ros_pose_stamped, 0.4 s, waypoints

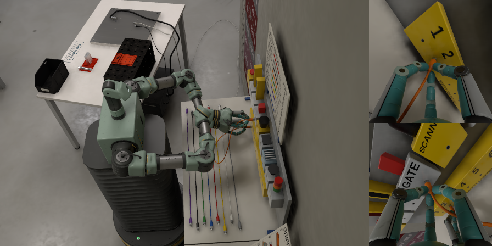R 633 94 1033, 95 0 -33, -33 0 -95, 10, tips 0 -13 145, 11 6 145, -11 5 144. L 632 168 869, 95 0 -32, 32 1 95, 10, tips 0 14 145, 11 -6 145, -11 -6 145. Base. Camera 447 -1100 2553, -7 62 -78, 99 -2 -11
right_pose: {position: {x: 0.6331, y: 0.0937, z: 1.0326}, orientation: {x: -0.578, y: 0.574, z: -0.409, w: 0.411}}
right_gripper: {position: 0.0095}
right_thumb: {thumb_x: 0.0000, thumb_y: -0.0132, thumb_z: 0.1445}
right_index: {index_x: 0.0115, index_y: 0.0062, index_z: 0.1451}
right_middle: {middle_x: -0.0107, middle_y: 0.0054, middle_z: 0.1445}
left_pose: {position: {x: 0.6322, y: 0.1679, z: 0.8693}, orientation: {x: 0.573, y: 0.577, z: 0.410, w: 0.413}}
left_gripper: {position: 0.0102}
left_thumb: {thumb_x: 0.0000, thumb_y: 0.0138, thumb_z: 0.1447}
left_index: {index_x: 0.0115, index_y: -0.0064, index_z: 0.1446}
left_middle: {middle_x: -0.0110, middle_y: -0.0056, middle_z: 0.1446}
base: {forward: 0.0000, left: 0.0000, turn_left: 0.000}

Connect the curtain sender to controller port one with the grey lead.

right_pose: {position: {x: 0.6352, y: 0.0930, z: 1.0327}, orientation: {x: -0.581, y: 0.576, z: -0.406, w: 0.407}}
right_gripper: {position: 0.0289}
right_thumb: {thumb_x: 0.0000, thumb_y: -0.0221, thumb_z: 0.1464}
right_index: {index_x: 0.0202, index_y: 0.0117, index_z: 0.1469}
right_middle: {middle_x: -0.0198, middle_y: 0.0110, middle_z: 0.1462}
left_pose: {position: {x: 0.6325, y: 0.1677, z: 0.8695}, orientation: {x: 0.573, y: 0.577, z: 0.410, w: 0.413}}
left_gripper: {position: 0.0291}
left_thumb: {thumb_x: 0.0000, thumb_y: 0.0228, thumb_z: 0.1464}
left_index: {index_x: 0.0201, index_y: -0.0119, index_z: 0.1464}
left_middle: {middle_x: -0.0194, middle_y: -0.0112, middle_z: 0.1463}
base: {forward: 0.0004, left: -0.0004, turn_left: 0.000}
